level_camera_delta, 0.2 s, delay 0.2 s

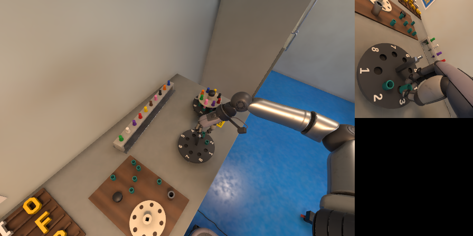R 153 556 358, 0 100 0, -100 0 -9, 9, tips 12 27 105, 20 48 106, 5 49 106, -9 36 49. Base. Camera 630, 6 79 61, 100 -8 0

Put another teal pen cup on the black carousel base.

R498503500500499502491t501506498i499496499m500496498r500500500
